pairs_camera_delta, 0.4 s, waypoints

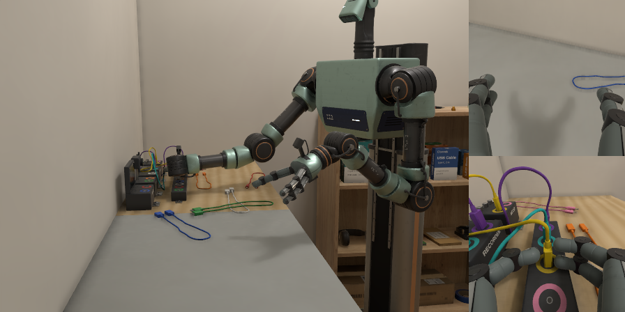R -217 53 1894, -6 8 100, 100 -5 6, 15, tips 0 -17 129, 12 15 130, -12 16 131. L 94 84 1192, -82 48 -31, -42 -15 89, 126, tips 0 75 145, 12 -74 147, -12 -74 147. Base. Camera 1228, -1 -99 -17

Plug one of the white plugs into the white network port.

R: position x=+3 y=-6 z=-47 rotation rx=+0.0 ry=+0.0 rz=-0.1 grip=+1 thumb thumb_x=+0 thumb_y=-1 thumb_z=+0 index index_x=+0 index_y=+1 index_z=+0 middle middle_x=+0 middle_y=+1 middle_z=+0 | L: position x=+0 y=+0 z=+0 | base forward=+0 left=+0 turn_left=+0.0
